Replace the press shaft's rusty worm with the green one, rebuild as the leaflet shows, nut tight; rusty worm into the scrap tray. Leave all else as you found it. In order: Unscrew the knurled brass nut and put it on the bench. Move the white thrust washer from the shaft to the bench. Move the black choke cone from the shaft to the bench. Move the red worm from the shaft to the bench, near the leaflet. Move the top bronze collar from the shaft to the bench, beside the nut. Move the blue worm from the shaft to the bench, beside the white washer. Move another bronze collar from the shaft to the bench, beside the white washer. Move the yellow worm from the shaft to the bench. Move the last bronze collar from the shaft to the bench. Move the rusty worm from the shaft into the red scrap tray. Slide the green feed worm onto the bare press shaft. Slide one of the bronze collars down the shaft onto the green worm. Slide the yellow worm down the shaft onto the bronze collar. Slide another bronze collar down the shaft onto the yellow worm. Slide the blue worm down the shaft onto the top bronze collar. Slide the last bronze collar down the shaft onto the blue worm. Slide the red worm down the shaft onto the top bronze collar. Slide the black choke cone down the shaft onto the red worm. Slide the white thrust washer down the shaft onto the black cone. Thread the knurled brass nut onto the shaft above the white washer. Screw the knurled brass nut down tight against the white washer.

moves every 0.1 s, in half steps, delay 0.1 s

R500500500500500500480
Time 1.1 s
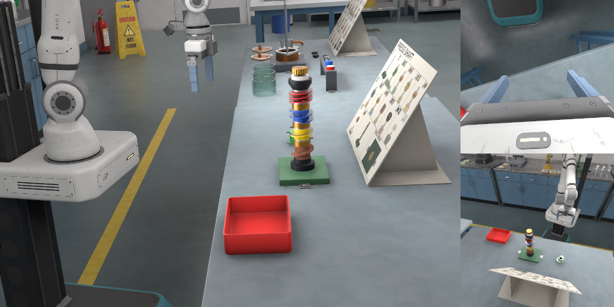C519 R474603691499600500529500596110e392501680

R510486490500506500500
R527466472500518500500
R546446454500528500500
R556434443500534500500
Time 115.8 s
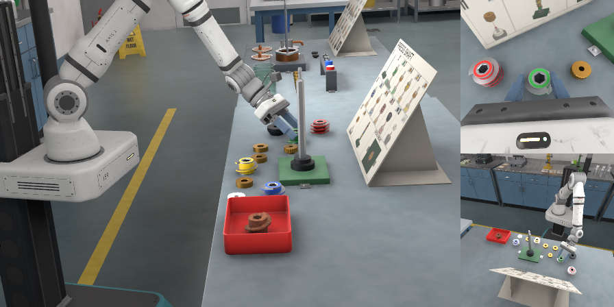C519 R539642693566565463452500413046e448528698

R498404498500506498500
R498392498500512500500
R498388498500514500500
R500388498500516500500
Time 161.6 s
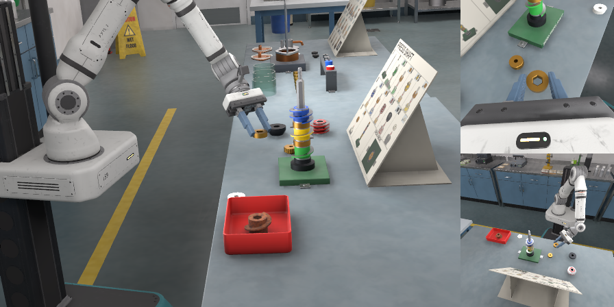C519 R512632680537565433413500452041e437520698

R502386498
R503386493
R507386486
R511390475
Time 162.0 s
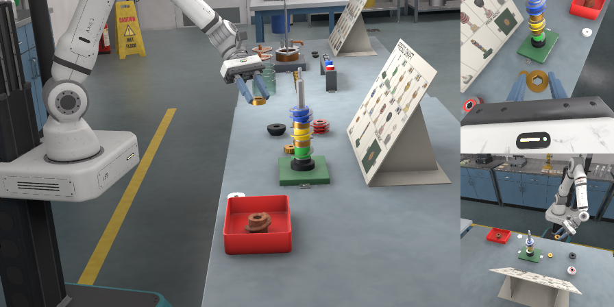C519 R512608679537565433412500452041e423511693

R519396463
R526404450
R533416434
R539430420
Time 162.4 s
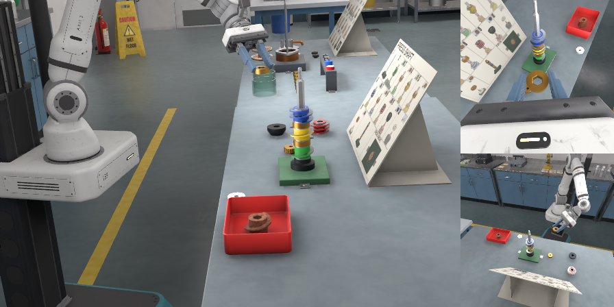C519 R516587672537565434412500452041e414507688

R545448411
R550464406
R551480402
R551492400498498498500
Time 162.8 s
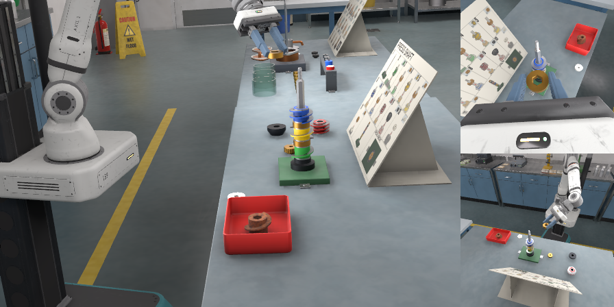C519 R525576655537565434412500452041e415507682

R548498406
R542502418
R529502443
R513502473
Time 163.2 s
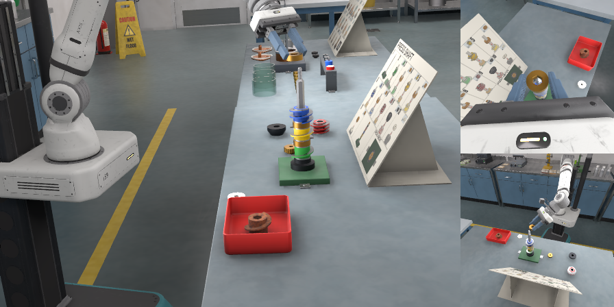C519 R535575635537565434413500451041e423510677

hold
hold
R500500500
R500500500
